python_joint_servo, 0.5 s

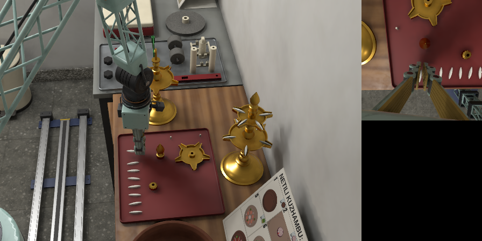R joints 47 46 125 -1 9 52, 447 -452 50, 0 0 -100, -99 15 0, 6. Torso joints 220. Camera -563 -461 1283, 67 -9 -74, -11 -99 2
arm.servo_j([0.826, 0.805, 2.185, -0.010, 0.149, 0.902])
arm.gripper.move(0.006)
torso.move(0.220)

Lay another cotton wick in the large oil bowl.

arm.servo_j([0.812, 0.721, 2.125, 0.002, 0.294, 1.260])
arm.gripper.move(0.007)
